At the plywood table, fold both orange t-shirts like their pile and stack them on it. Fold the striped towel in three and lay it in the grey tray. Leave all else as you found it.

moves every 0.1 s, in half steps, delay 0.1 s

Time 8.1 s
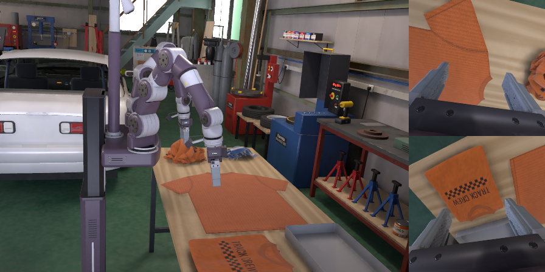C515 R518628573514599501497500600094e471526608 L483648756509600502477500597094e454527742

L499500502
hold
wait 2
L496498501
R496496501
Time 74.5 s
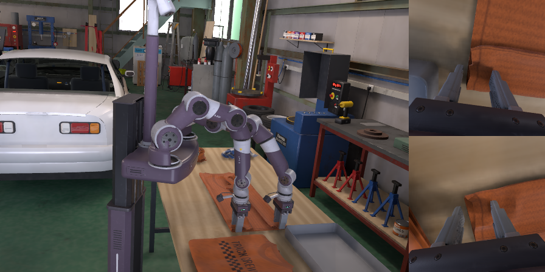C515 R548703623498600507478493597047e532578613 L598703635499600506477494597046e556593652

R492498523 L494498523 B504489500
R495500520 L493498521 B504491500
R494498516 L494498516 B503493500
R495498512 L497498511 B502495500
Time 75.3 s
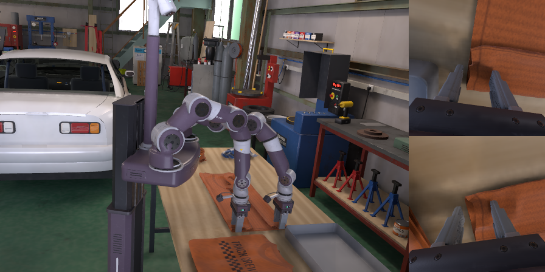C515 R548703622498600507478492597047e533578611 L598703635498600506478494597046e559590648

hold
R498502501 L500502500
R500504500 L500506500502500499500
R500506500 L500506500
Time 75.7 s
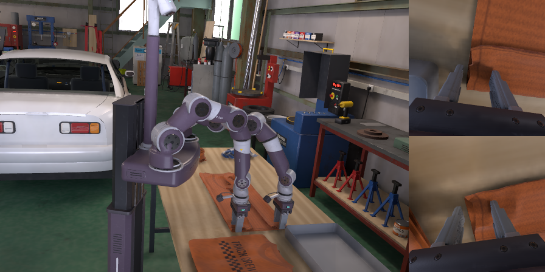C515 R548703622498600507478492597047e533578611 L598703635498600506478494597046e559590648

R501506502 L502506499
hold
hold
hold
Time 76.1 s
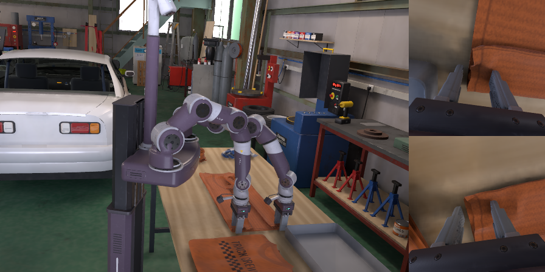C515 R548704623498600507478492597047e533579612 L599704635499600507478493597046e559593648

hold
hold
L498498499
L499498496
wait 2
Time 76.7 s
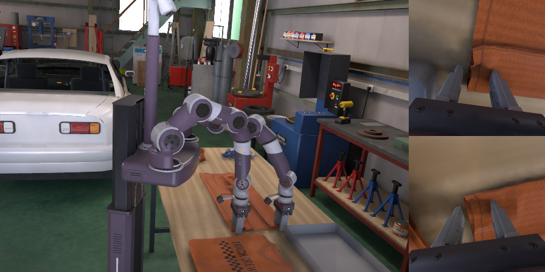C515 R548704623498600507478492597047e533579612 L599704635499600507477493597046e559593648

hold
R498500499 L498500501
R498502499 L498502501
R498502501 L498504501
R498502501 L498504501
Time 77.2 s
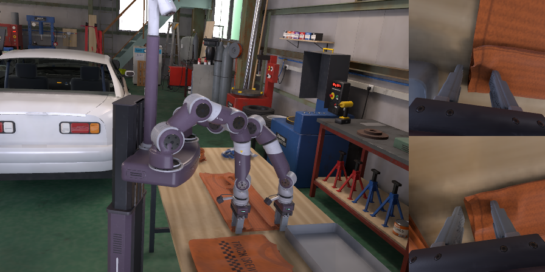C515 R548705622498600507478492597047e533580612 L599705635499600507477493597046e559593648

R498504501 L498504501
R498504501 L498504501
R498504501
L498504501
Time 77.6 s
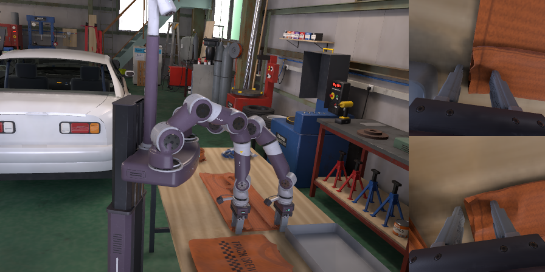C515 R548705623498600507478492597047e533580612 L599706635499600507477493597046e559594648

R498502501500500500496 L498504501501500502496
L499504502
R497504503502500499496 L497504505502500499494
R497504505
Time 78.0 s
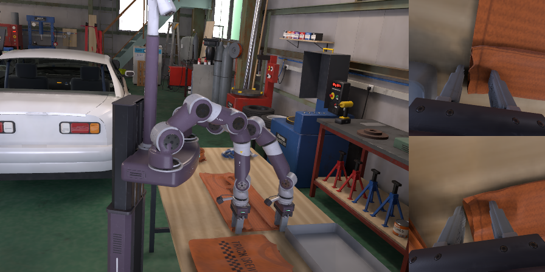C515 R548705623498600508478492597040e533581612 L599706635498600508477492597040e559595648

R497502505502500499496 L497504503500500500496
R497502505502500501500 L495504506501500502500
R497502505502500501497 L495504506502500501497
R497504505 L495504506
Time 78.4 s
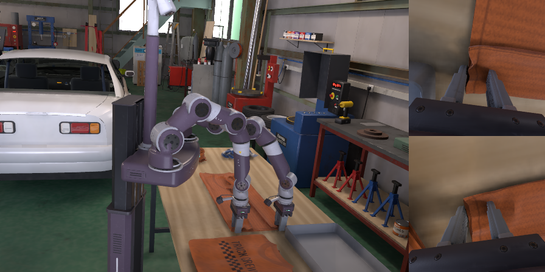C515 R548705623498600509478491597034e532581611 L599706636498600509477490597033e559595648

R497502505502500501496 L495504506502500501496
R497502505504500501500 L496504507
R497502505504500501496 L497504505502500501497
R498502507 L496504507504500501500
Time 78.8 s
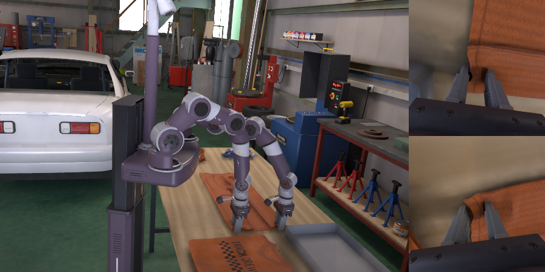C515 R548705624497599511478488597026e531581611 L598706636497599511477489597027e559595647

R498502507504500501496 L496504507504500501496
R498504507 L496504507504500501500
R497504505504500501496 L495504506504500501496
R498502507507500502500 L496504507507500502500
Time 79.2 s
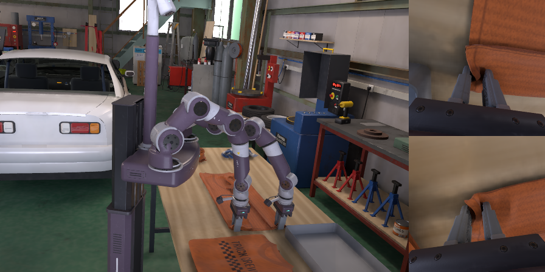C515 R548705625497599513478486596019e530582610 L598706637497599514477486596020e559596647

R498502507509500502496 L496504507507500502496
R498502507509500502500 L496504507507500502500
R497502505507500502496 L496504507507500502496
R496502507504500501500 L496504507
